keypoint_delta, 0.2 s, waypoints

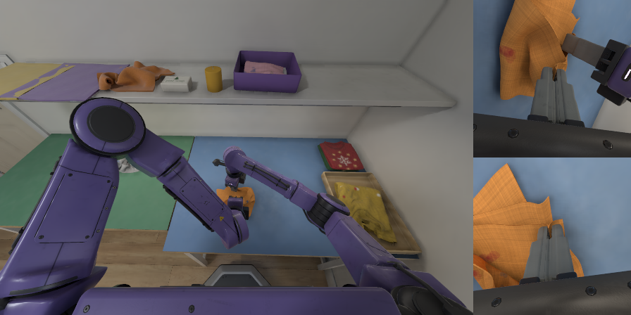R -10 645 358, -1 100 -3, 33 3 94, 3. L 0 586 260, 6 74 67, 6 -67 74, 3. Base. Head 0 50. Camera 660, 0 77 64, 100 0 0

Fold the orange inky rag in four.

R501497501498500496502500504 L499494500500499502500505495 B500500500
